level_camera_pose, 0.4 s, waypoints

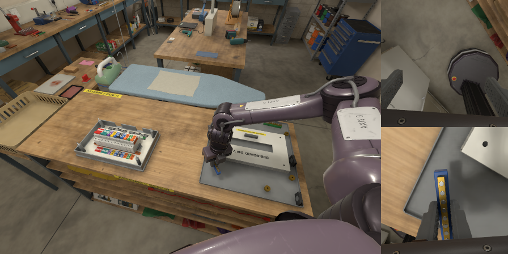R 107 654 359, 0 100 1, 94 0 33, 15. L -512 376 62, 0 100 0, 84 0 55, 110. Base. Head -21 49. Camera 1596, 0 75 66, 100 0 0
R527664340500600501594500533015 L372594265500600500584500555110 B500500500 E500500

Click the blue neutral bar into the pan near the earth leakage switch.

R527651340500600500595500532000 L372594265500600500584501555110
